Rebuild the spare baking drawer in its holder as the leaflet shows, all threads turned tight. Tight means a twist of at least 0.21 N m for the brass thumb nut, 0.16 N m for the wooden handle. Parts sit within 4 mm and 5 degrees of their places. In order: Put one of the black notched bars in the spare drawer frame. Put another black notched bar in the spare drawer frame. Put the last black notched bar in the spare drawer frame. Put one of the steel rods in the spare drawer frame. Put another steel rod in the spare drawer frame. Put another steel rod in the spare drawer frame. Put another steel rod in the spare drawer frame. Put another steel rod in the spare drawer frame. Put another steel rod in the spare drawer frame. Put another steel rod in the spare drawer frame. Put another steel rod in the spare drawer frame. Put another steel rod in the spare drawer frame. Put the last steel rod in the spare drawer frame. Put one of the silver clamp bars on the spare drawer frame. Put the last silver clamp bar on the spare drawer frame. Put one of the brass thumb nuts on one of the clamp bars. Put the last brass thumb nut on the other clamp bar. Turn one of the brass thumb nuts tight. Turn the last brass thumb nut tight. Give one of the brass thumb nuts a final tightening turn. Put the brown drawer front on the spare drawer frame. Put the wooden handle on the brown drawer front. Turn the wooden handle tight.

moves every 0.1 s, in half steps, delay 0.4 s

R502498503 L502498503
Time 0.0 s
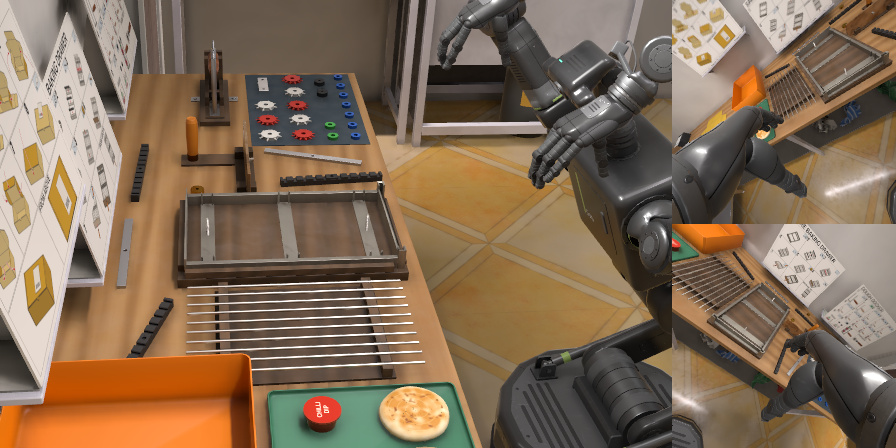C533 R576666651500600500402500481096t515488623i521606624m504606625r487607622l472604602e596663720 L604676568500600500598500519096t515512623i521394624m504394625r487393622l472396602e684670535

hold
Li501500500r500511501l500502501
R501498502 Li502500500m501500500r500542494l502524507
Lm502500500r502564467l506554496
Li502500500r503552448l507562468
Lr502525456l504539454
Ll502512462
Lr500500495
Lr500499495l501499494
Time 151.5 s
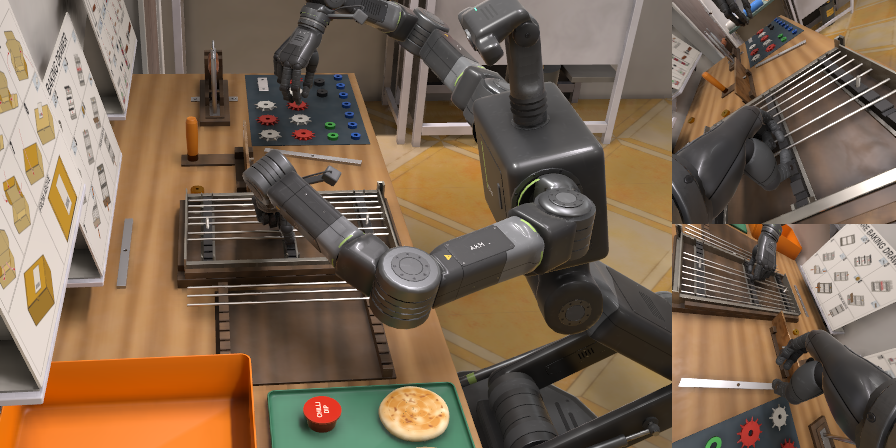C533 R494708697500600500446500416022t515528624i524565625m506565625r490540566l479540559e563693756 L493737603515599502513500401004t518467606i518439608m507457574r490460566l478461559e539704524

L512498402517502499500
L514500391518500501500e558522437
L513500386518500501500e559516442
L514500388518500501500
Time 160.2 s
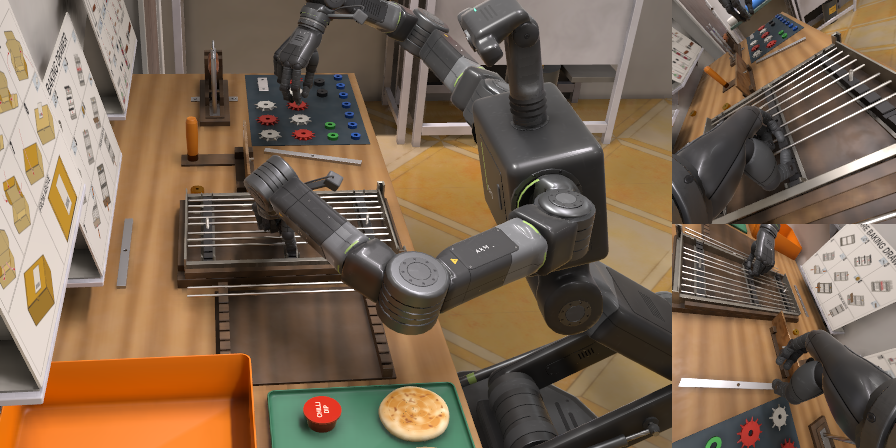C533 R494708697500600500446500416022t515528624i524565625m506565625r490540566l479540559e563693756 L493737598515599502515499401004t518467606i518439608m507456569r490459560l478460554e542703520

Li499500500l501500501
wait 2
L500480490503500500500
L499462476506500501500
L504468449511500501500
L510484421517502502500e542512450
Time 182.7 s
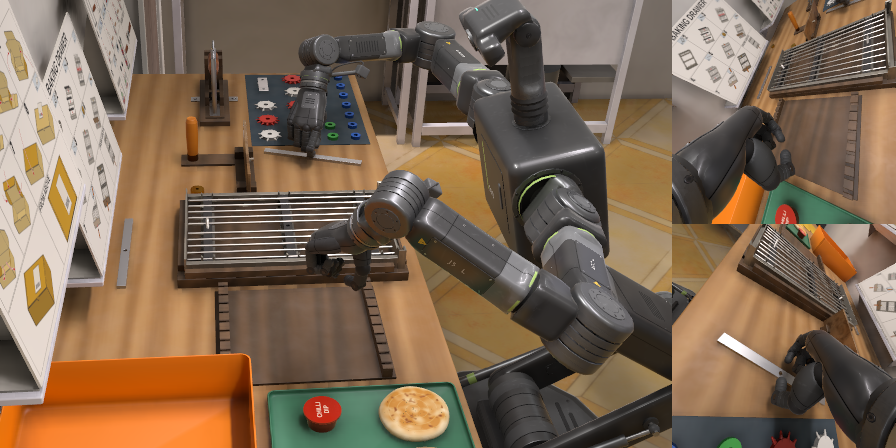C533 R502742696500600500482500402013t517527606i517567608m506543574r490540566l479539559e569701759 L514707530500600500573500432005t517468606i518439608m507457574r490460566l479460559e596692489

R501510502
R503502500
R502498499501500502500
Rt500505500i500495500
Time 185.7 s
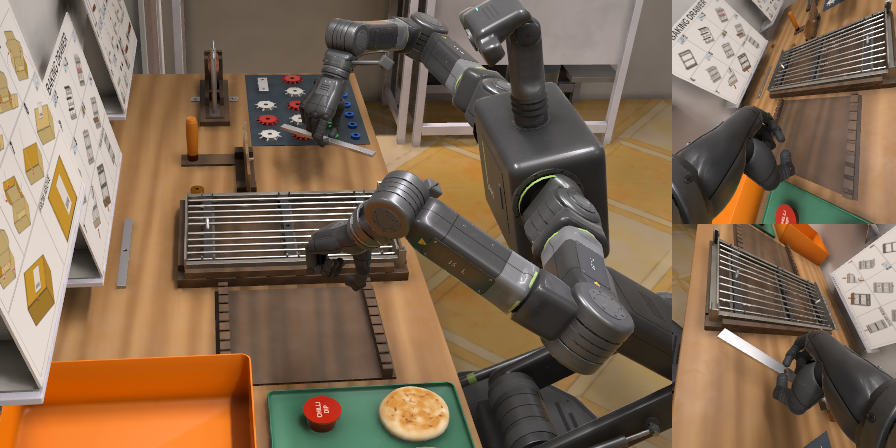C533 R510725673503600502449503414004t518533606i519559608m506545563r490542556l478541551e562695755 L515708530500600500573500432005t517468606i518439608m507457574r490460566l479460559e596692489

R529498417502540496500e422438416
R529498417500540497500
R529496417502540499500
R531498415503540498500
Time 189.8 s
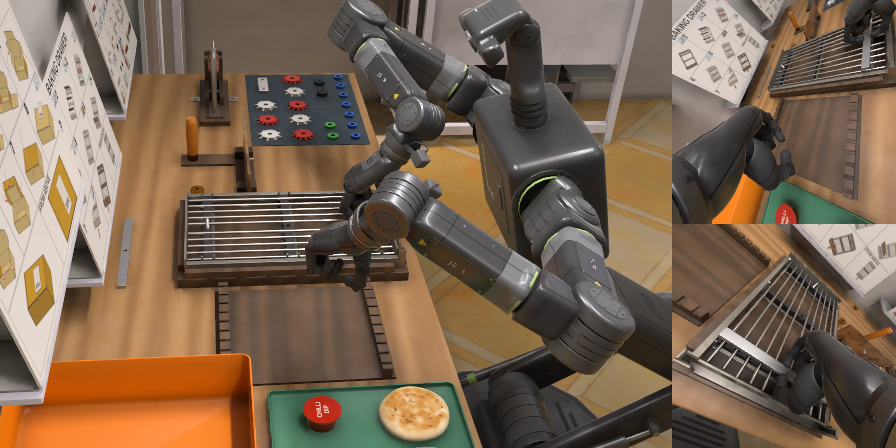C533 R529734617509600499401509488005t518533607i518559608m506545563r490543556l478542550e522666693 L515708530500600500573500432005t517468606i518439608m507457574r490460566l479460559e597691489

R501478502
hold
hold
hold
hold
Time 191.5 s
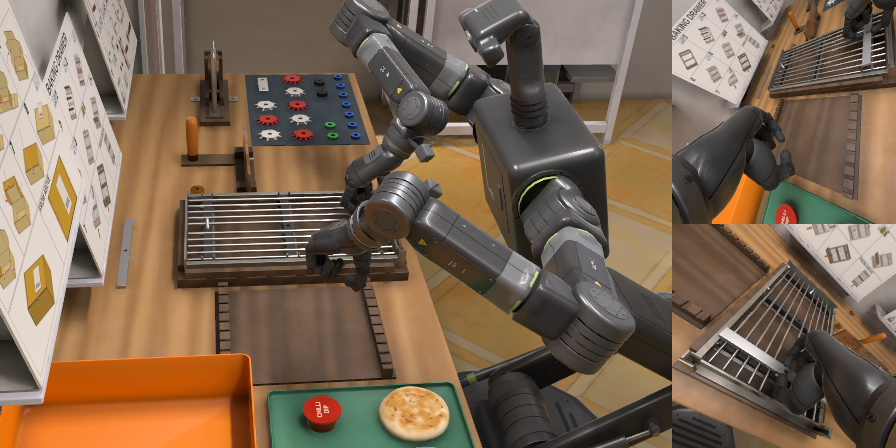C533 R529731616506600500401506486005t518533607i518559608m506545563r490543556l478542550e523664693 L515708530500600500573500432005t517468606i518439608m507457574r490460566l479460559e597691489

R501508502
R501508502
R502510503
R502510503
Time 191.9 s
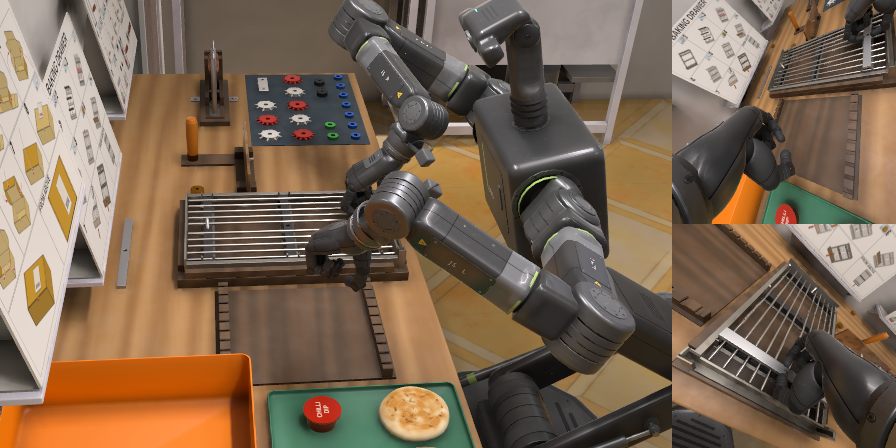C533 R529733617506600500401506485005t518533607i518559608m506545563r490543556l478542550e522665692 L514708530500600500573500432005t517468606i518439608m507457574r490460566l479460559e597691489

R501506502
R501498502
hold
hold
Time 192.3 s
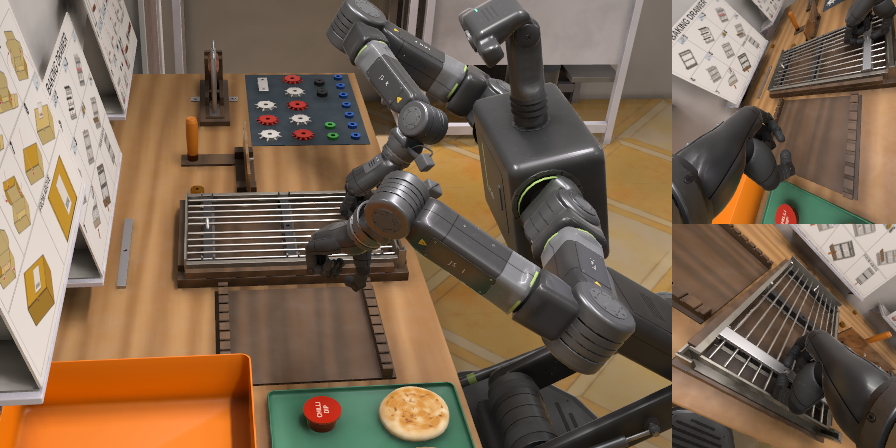C533 R529736616506600499401506486005t518533607i518559608m506545563r490543556l478542550e521667692 L515708530500600500573500432005t517468606i518439608m507457574r490460566l479460559e597691489

hold
hold
hold
Rt500504498i501495497
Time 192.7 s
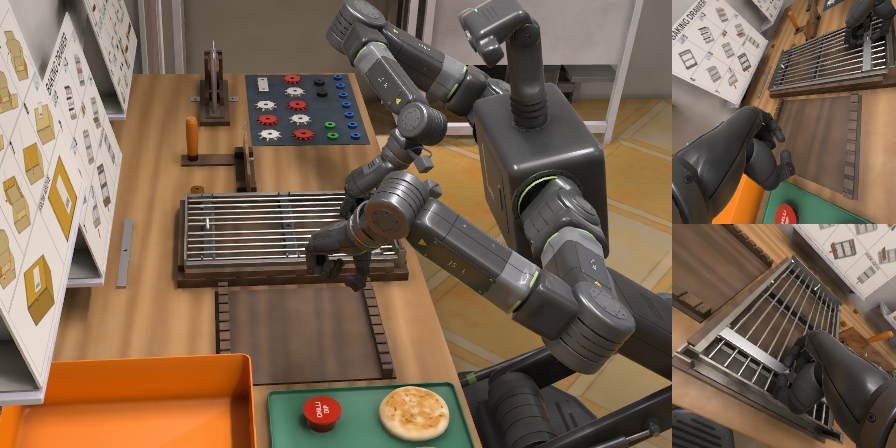C533 R529736616506600499401506485005t518533607i518559608m506545563r490543556l478542550e521667692 L514708530500600500573500432005t517468606i518439608m507457574r490460566l479460559e597691489

Rt500502499i500498499
Rt500499500i500501500
Rt500498500
Rt500497501i500502500
Rt500497500i500502500
Rt500496500i500503500
Rt500496500
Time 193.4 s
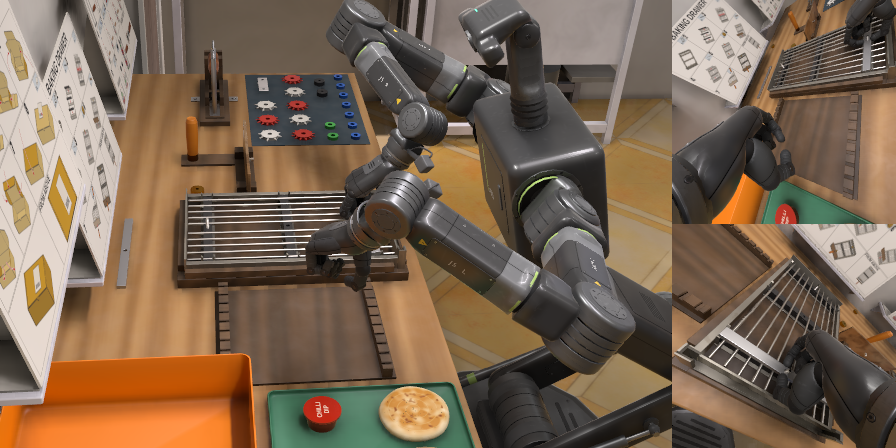C533 R529736616506600499401506485006t518532606i518560608m506545563r490543556l478542550e521667692 L515708530500600500573500432005t517468606i518439608m507457574r490460566l479460559e597691489

Rt500496501
Rt500497500
R502496503
R497480502
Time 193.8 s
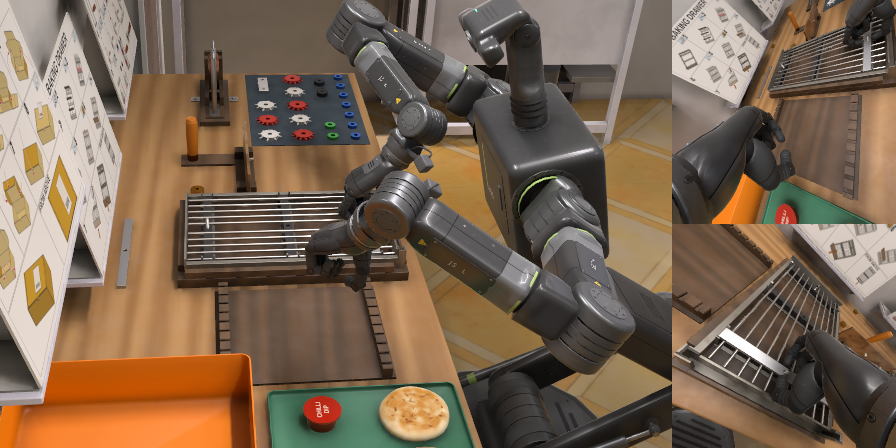C533 R529736616506600499401506485010t518529606i518563608m506545563r490543556l478542550e521667692 L514708530500600500573500432005t517468606i518439608m507457574r490460566l479460559e597691489

R488460501
R464454500500496500500t500502500i499501500m500499504r500499502l500499501
R442464500500492500500m500498507r500498506l501498505
R418478498500490500500m500498507r500499504l500498504
R402484495500490500500t500501500i500501500m500500506r500497504l501499506e496520524
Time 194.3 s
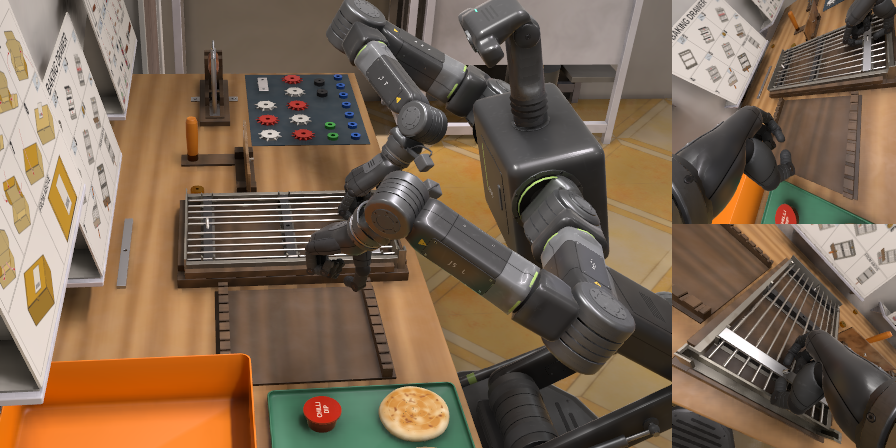C533 R528735617506600500401506485013t518526606i518564608m506545563r490543556l478542550e521666692 L514708530500600500573500432005t517468606i518439608m507457574r490460566l479460559e597691489

R397486494500488500500m500500505r500498504e497516515
R394484494500488503500l501500504
R392486495500488503500m500500502l500500502
R392486495498488501500r500500502
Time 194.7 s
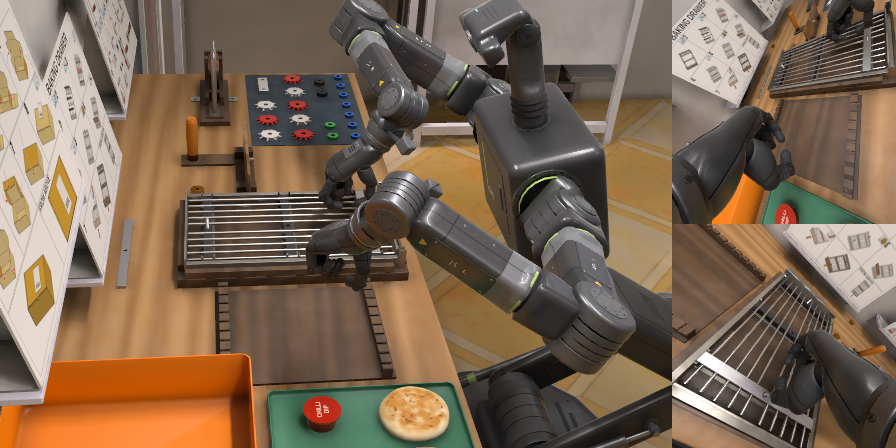C533 R517727616506600500402506481011t518528606i518564608m506543569r490541560l478540554e522667698 L515708530500600500573500432005t517468606i518439608m507457574r490460566l479460559e597691489

R395486495498488501500l500500501
R394486494500488503500r500501501e486520475
R394486494500488503500r500501501e486516465
R394486494500488500500e487514457
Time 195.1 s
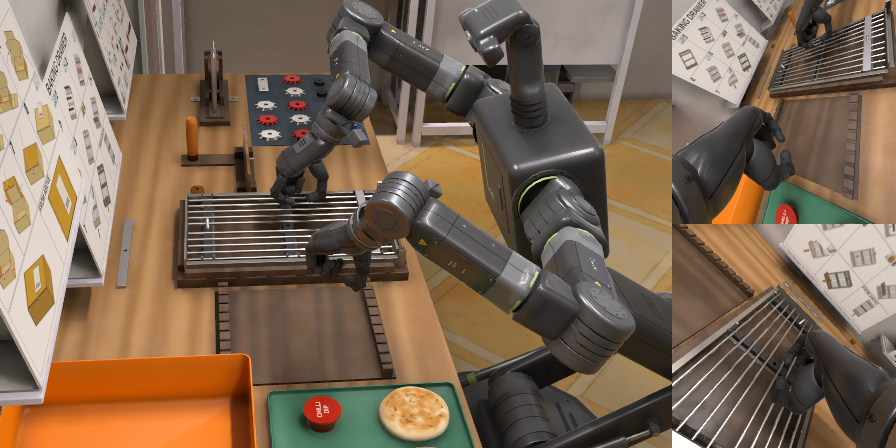C533 R494725614506600501404507473011t518529606i518565608m506543574r490539564l479539559e521672700 L515708530500600500573500432005t517468606i518439608m507457574r490460566l479460559e597691489

R392484495500488500500
R394486494500488503500
R400488492500488503500
R405486492500488503500
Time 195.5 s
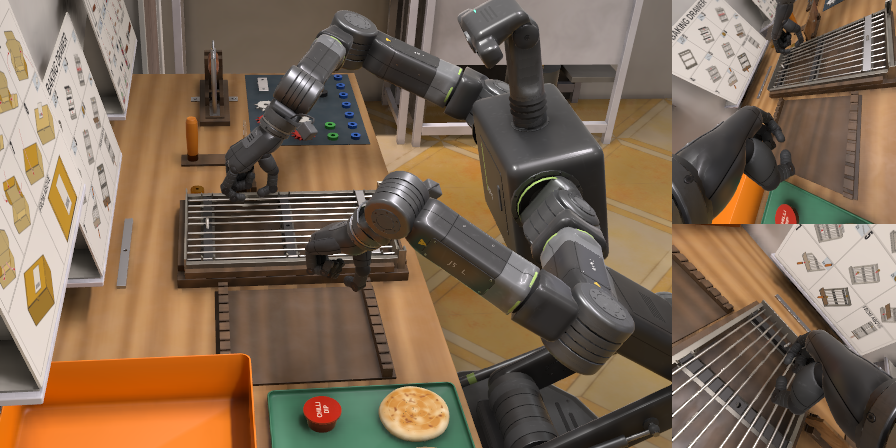C533 R472722612506600502407507464011t518529606i518565608m506543574r490540566l479539560e518676696 L514708530500600500573500432005t517468606i518439608m507457574r490460566l479460559e597691489

R424488493498490501500
R444490496498494501500
R468494497
hold
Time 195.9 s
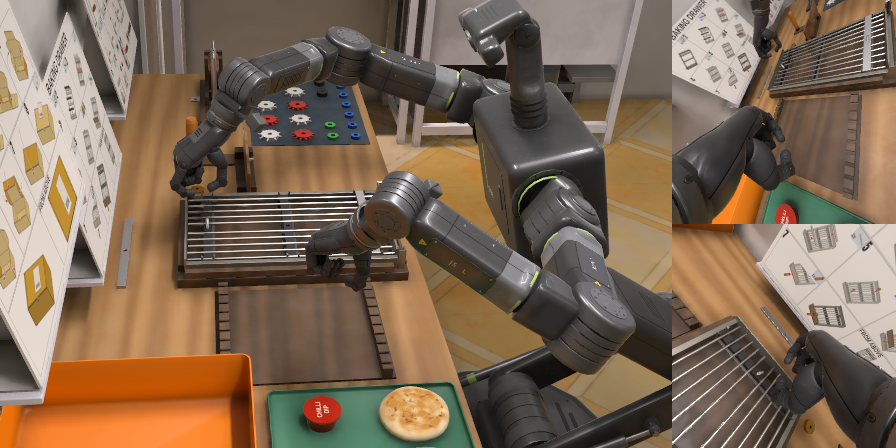C533 R449720611507600503410507456011t518529606i518565608m506543574r490540566l479539560e515680683 L514708530500600500573500432005t517468606i518439608m507457574r490460566l479460559e597691489

hold
hold
hold
hold
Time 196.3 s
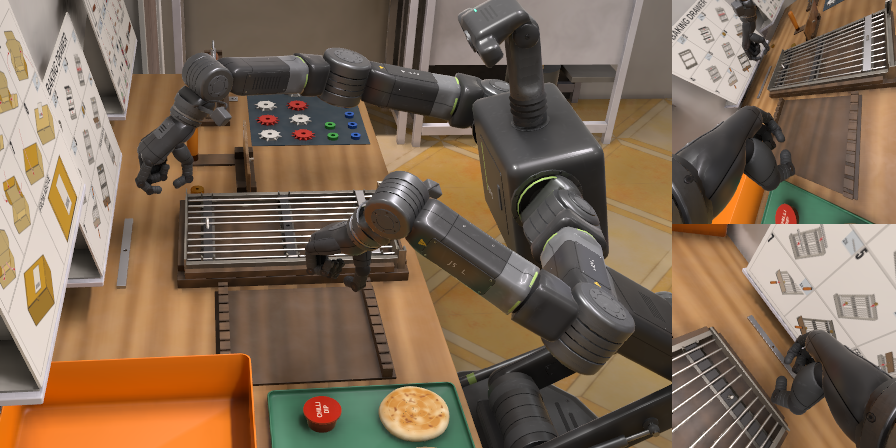C533 R436718610507600503413507452011t518529606i518565608m506543574r490540566l479539560e516684667 L514708529500600500573500432005t517468606i518439608m507457574r490460566l479460559e597691489

hold
hold
R505498504
hold
hold
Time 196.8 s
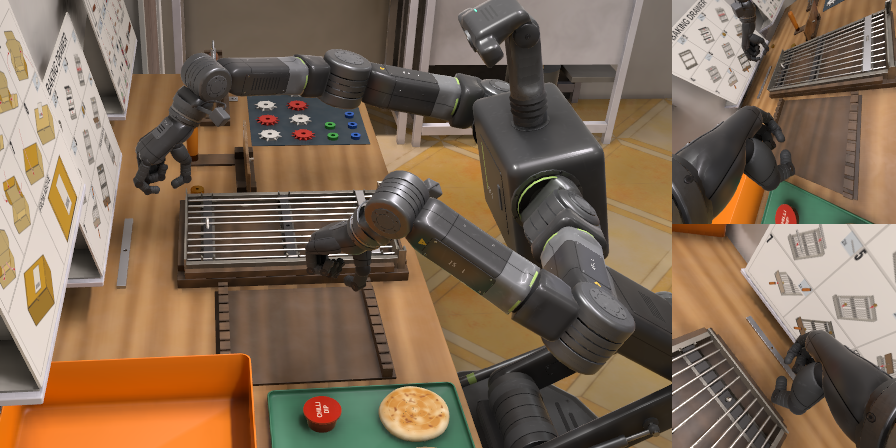C533 R436718609506600503413507452011t518529606i518565608m506543574r490540566l479539560e516684666 L514708530500600500573500432005t517468606i518439608m507457574r490460566l479460559e597691489

hold
Rt501501500i500501501
Rt518509503i499512506m500500509r500500502
Rt538527498i497536510m498517538r499503524l500498508
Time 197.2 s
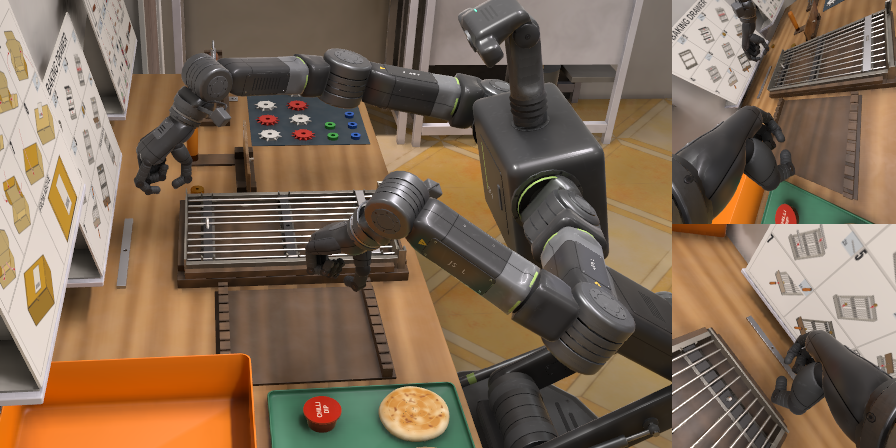C533 R436718610506600503413507452011t518529606i518565608m506543574r490540566l479539560e516684667 L514708530500600500573500432005t517468606i518439608m507457574r490460566l479460559e597691489

Rt545544486i505564497m497565550r495536552l495512534
Rt531555472i507559487m498599525r493589540l485550543
Rt503553467i508537484m500593490r494596511l478580519
Rt492534476i506513490r497567484l485567496
Rt493514490i504505495m501511492l493528489
Rt495501501i504498502m500486510l500507494
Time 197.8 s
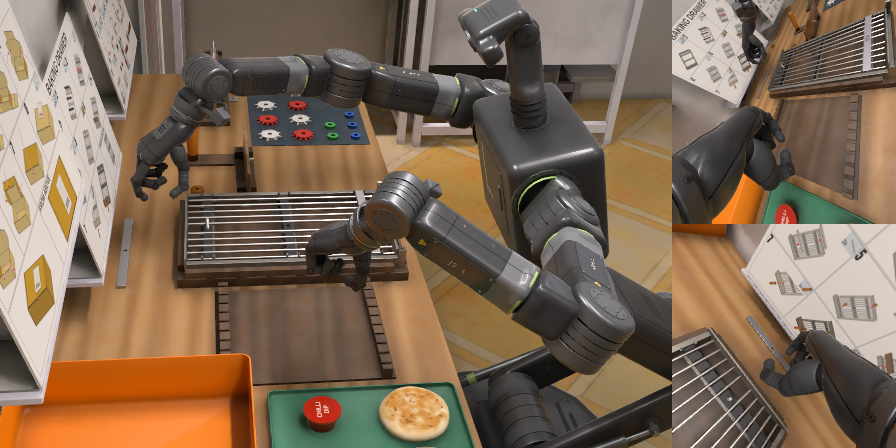C533 R436718609506600503413507452015t554551607i516602618m504559613r489543593l479538571e516684667 L514708530500600500573500432005t517468606i518439608m507457574r490460566l479460559e597691489

Rt494492511i503491509m500433520r502467516l501489507
Rt486485517i502477517m501399487r505415506l510453510
Rt477480516i501474517m501411452r507401464l518424484
Rt480486509m501456440r506434439l516437456
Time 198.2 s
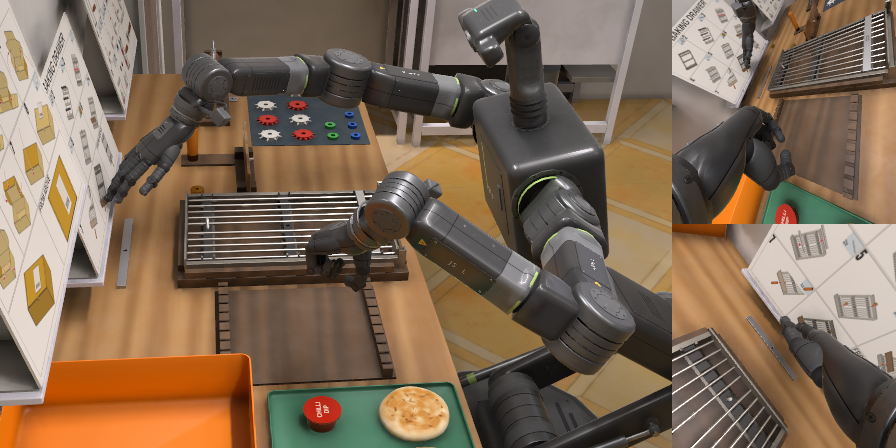C533 R436718609506600503413507452028t561601574i525639601m504650606r483639604l459615593e516684667 L515708530500600500573500432005t517468606i518439608m507457574r490460566l479460559e597691489

Rt486492503i501492504l512471453
Rt495497501i500497501
Rt499497501m500500496r500501495
R503502500500498500500l500500498 L501502502e492510499
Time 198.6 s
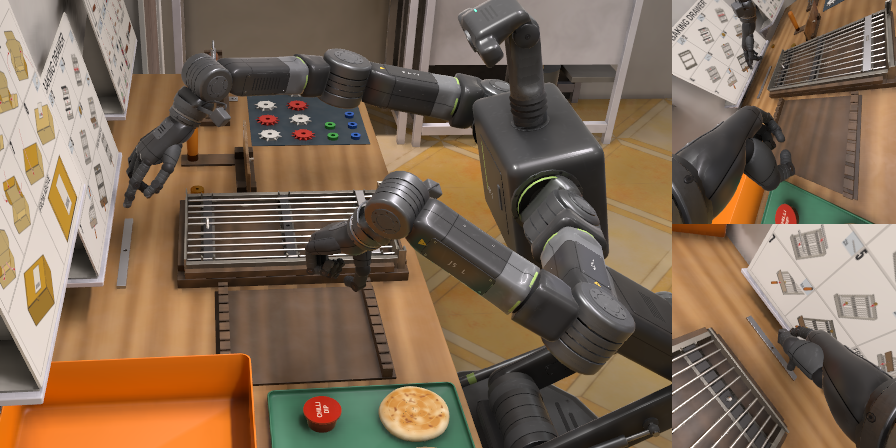C533 R436718609506600503413507452000t546588591i528619617m505549601r488558609l466566602e516684667 L514708530500600500573500432005t517468606i518439608m507457574r490460566l479460559e597691489

R502520499t500498500e488544494 L500516503e479544499
R500540500502500499500t500499500e476586498 L497536502500500497500e468578497
R498550504t499500500e468608502 L496544501e460596498
R501538504e470604501 L500536503e459598499
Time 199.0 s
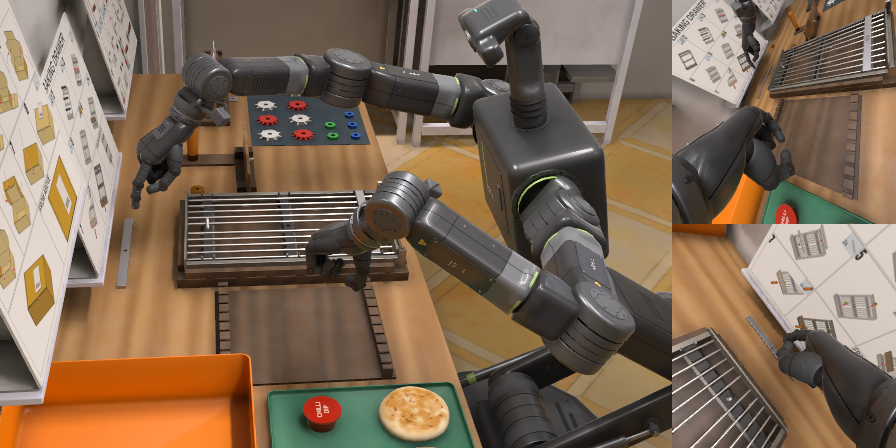C533 R436718609506600503413507452000t533580594i529610621m505540565r490537559l478537556e516684667 L514708530500600500573500432005t517468606i518439608m507457574r490460566l479460559e597691489

R504506505500500503500e483574491 L507512502500500503500e463576501
R509486505e495538484 L511492501e474546502
Le485516504
R507496502500500500500
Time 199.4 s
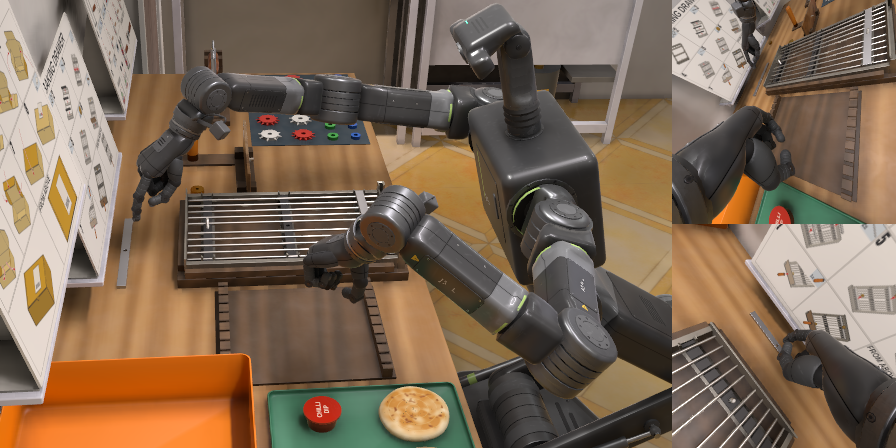C533 R436726609507600504413508451000t533578594i528610621m505540564r490537559l478537555e511699667 L514715530502600501573499432005t517468606i518439608m507457574r490460566l479460559e591705489

R501504502 L500500503
hold
R494504499
R483508498
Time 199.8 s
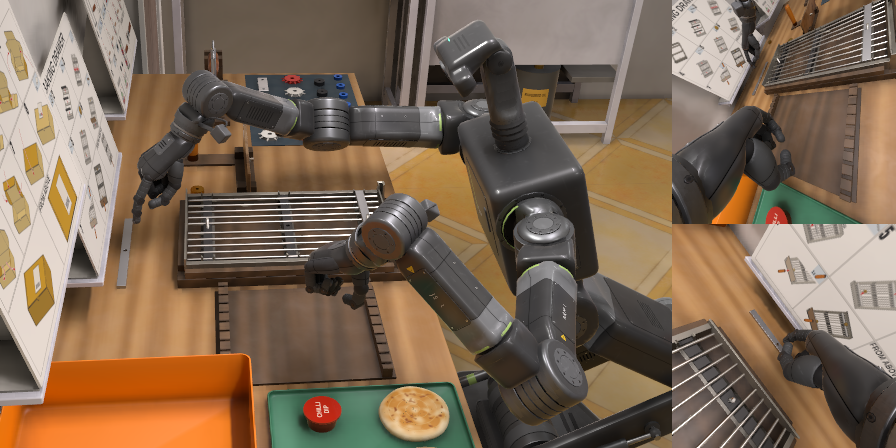C533 R436726610506600503413506452000t532578594i528610621m505540564r490537559l478537555e509709666 L515716530500600501573500432005t517468606i518439608m507457574r490460566l479460559e586715489

R473518498e507474469
R473530498e507476469
R478534502500500500500e508484474
R490532500e502498486
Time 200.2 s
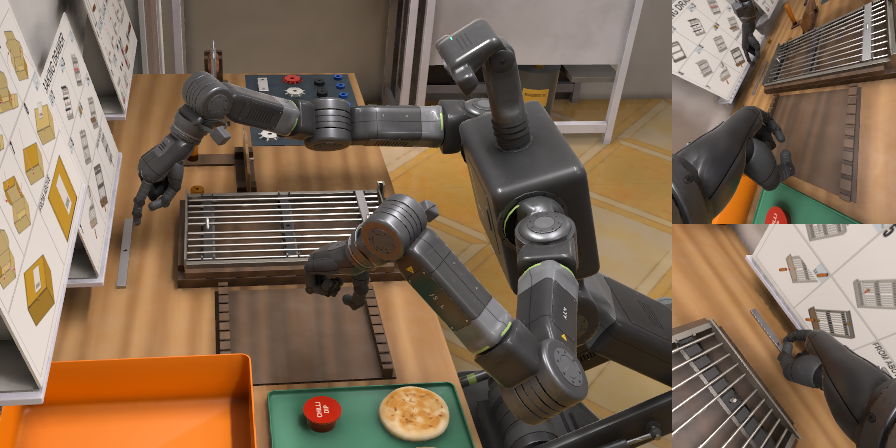C533 R436727609506600503413507452000t532578594i528610621m505540564r490537559l478537555e509708666 L514716530501600501573500432005t517468606i518439608m507457574r490460566l479460559e586715489

R497524502e499506498
R501512504
hold
hold
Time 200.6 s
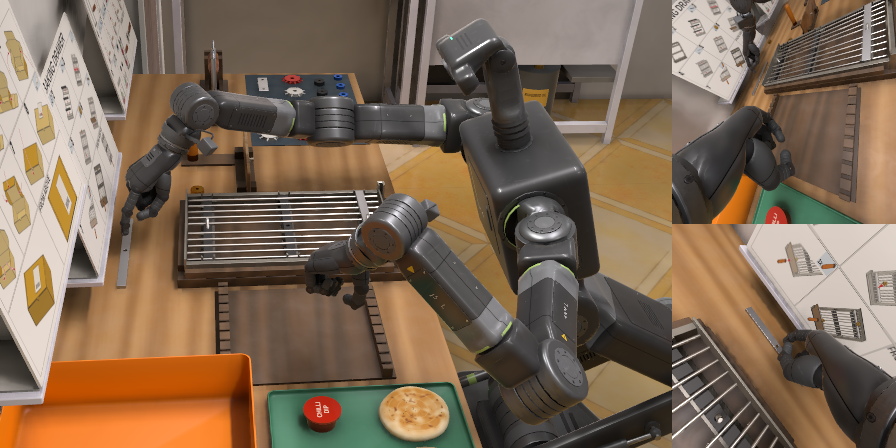C533 R430733608507600504413508451000t532578594i528610621m505540564r490537559l478537555e511704660 L515716530500600501573500432005t517468606i518439608m507457574r490460566l479460559e586715489

hold
hold
R504500502
R507504502
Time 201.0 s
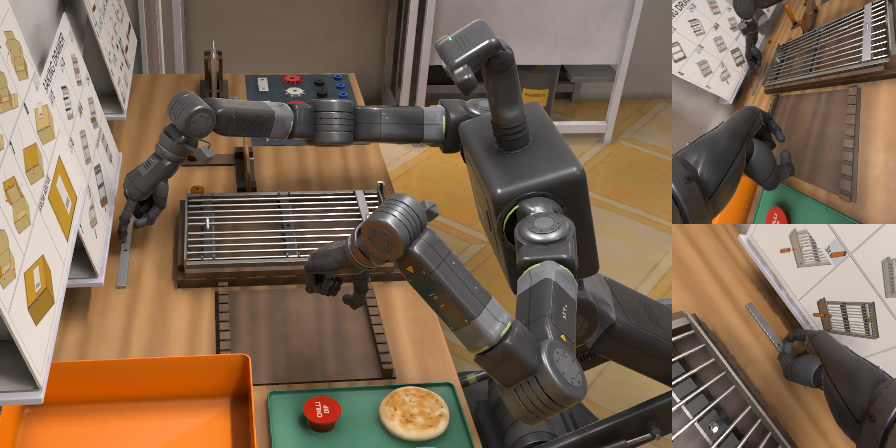C533 R429736608506600504413507452000t532578594i528610621m505540564r490537559l478537555e510705661 L514716530500600501573500432005t517468606i518439608m507457574r490460566l479460559e586715489

R507508502
R507512502
R507510502e499504508
R505508504e499500508
R502506503e501496502
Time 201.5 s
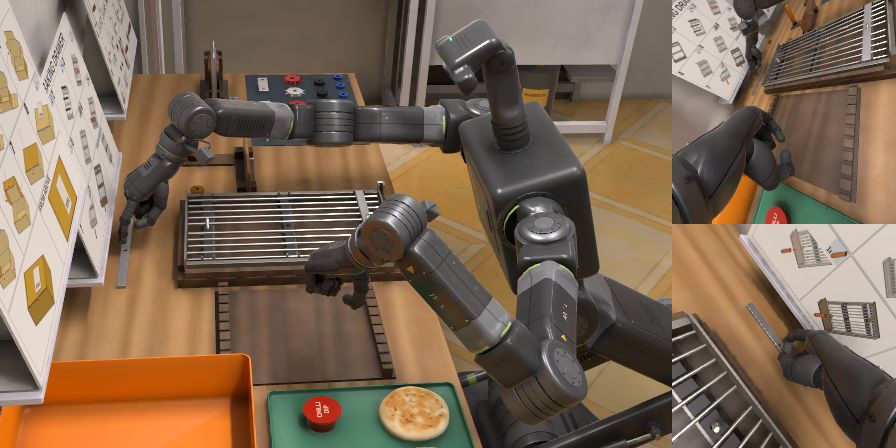C533 R429737608506600504413507451000t532578594i528610621m505540564r490537559l478537555e510706662 L515716530500600501573500432005t517468606i518439608m507457574r490460566l479460559e586715489

R504506502
R504504502
R504508502
R502508503
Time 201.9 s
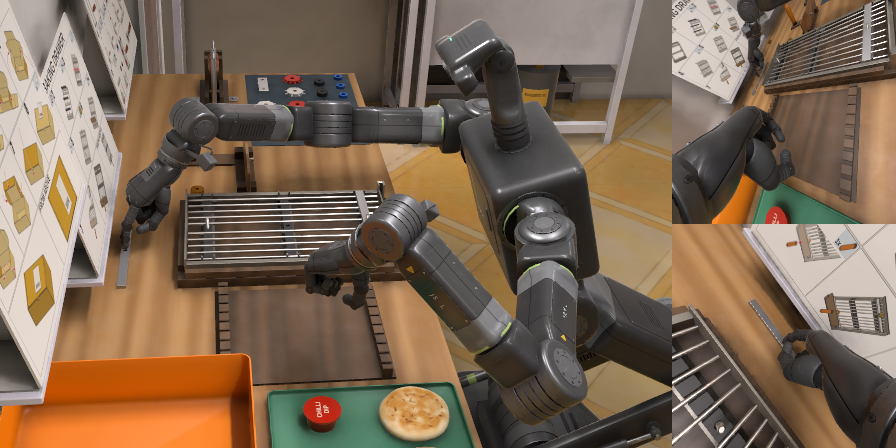C533 R430739608506600504413507452000t532578594i528610621m505540564r490537559l478537555e509707664 L514716530500600501573500432005t517468606i518439608m507457574r490460566l479460559e586715489

R502498503
hold
Ri501500501
hold
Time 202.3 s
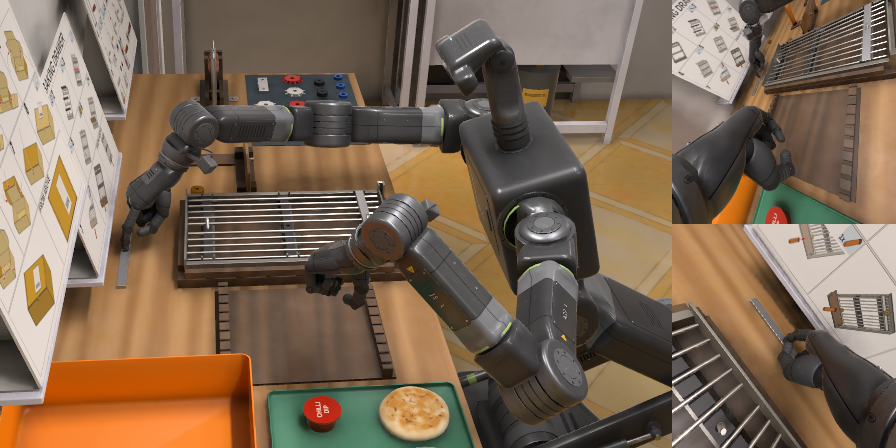C533 R430741608506600503413507452000t532578594i528610621m505540564r490537559l478537555e509708665 L515716530500600501573500432005t517468606i518439608m507457574r490460566l479460559e586715489

hold
Ri500499500
R508498504i500498500
R519498505i500499500
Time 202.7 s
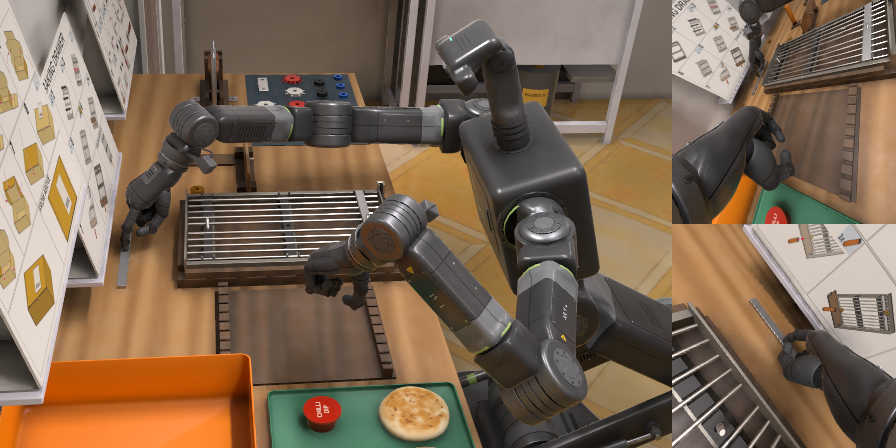C533 R430741608506600503413507452000t532578594i528610621m505540564r490537559l478537555e509708665 L514716530501600501573500432005t517468606i518439608m507457574r490460566l479460559e586716489

R529498505
R535500506
R533500507
R529498505
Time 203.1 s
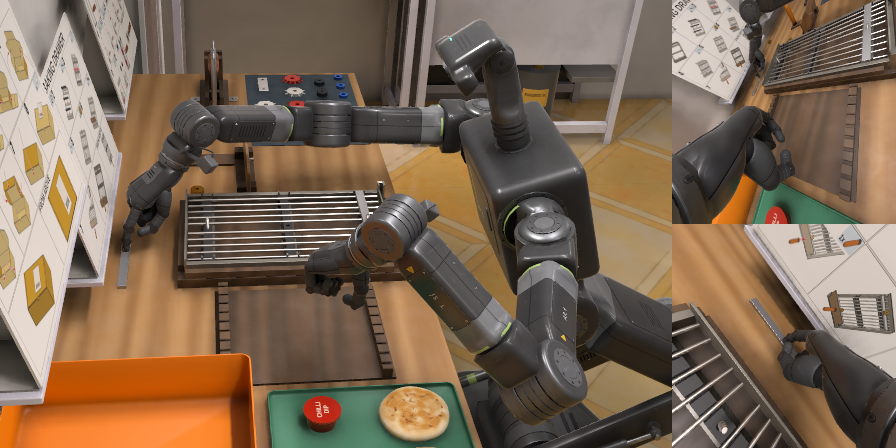C533 R430741608506600503413507452000t532578594i529610621m505540564r490537559l478537555e509708665 L514716530500600501573500432005t517468606i518439608m507457574r490460566l479460559e586715489

R524498504
hold
R505492504
R504482502
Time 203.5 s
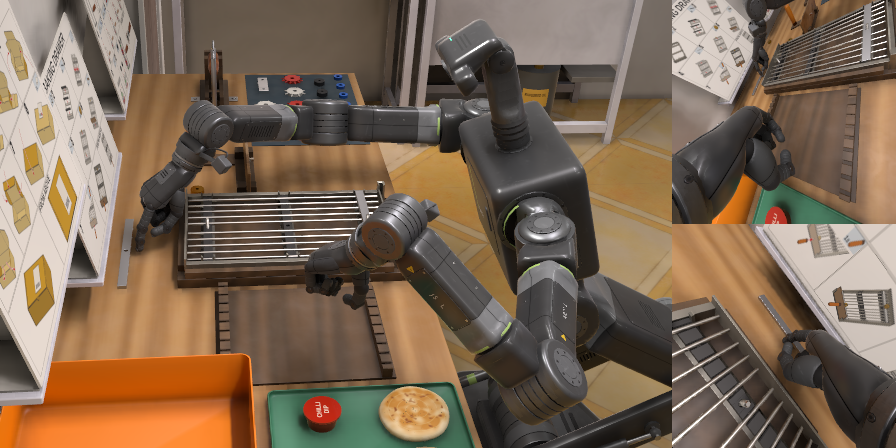C533 R437741609506600504413507452000t532578594i529609622m505540564r490537559l478537555e508711674 L515716530500600501573500432005t517468606i518439608m507457574r490460566l479460559e586715489

R506464505
R509446511
R506436521498502501500
R503436533500508503500
